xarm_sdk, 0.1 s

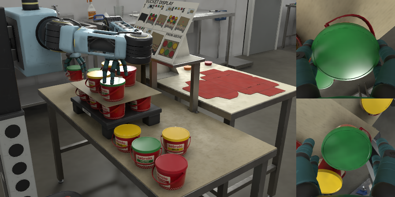R 330 -143 267, 0 0 -100, -86 -51 0, 110, tips 19 -63 133, 19 63 133, -19 62 133, -19 -63 133. L 436 569 114, 0 0 -100, -65 76 0, 105, tips 20 60 132, 19 -62 132, -19 -61 132, -19 60 132. Base. Camera -301 -1279 675, 54 76 -37, 81 -58 -1
right.set_servo_cartesian([330.2, -143.2, 266.9, -179.9, 0.0, -59.1])
right.set_gripper_position(837)
right.move_thumb(18.9, -63.3, 132.6)
right.move_index(18.6, 62.9, 132.7)
right.move_middle(-18.6, 61.8, 133.0)
right.move_ring(-18.6, -62.9, 132.7)
left.set_servo_cartesian([436.1, 569.3, 113.5, -179.9, 0.0, -139.3])
left.set_gripper_position(799)
left.move_thumb(19.8, 59.6, 132.1)
left.move_index(18.6, -61.6, 132.2)
left.move_middle(-18.6, -61.0, 132.2)
left.move_ring(-18.6, 60.5, 132.4)
base.move(0.0, 0.0, 0.0)

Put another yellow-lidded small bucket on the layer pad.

right.set_servo_cartesian([360.8, -191.8, 267.7, -180.0, 0.0, -55.1])
right.set_gripper_position(850)
right.move_thumb(18.9, -65.3, 131.6)
right.move_index(18.6, 64.9, 131.7)
right.move_middle(-18.6, 63.8, 132.0)
right.move_ring(-18.6, -64.9, 131.8)
left.set_servo_cartesian([427.1, 539.1, 177.7, -179.9, 0.0, -136.8])
left.set_gripper_position(686)
left.move_thumb(18.5, 19.8, 133.7)
left.move_index(18.6, 2.7, 127.4)
left.move_middle(-18.6, 2.3, 127.2)
left.move_ring(-18.6, -1.9, 127.3)
base.move(0.1, -0.1, 0.0)
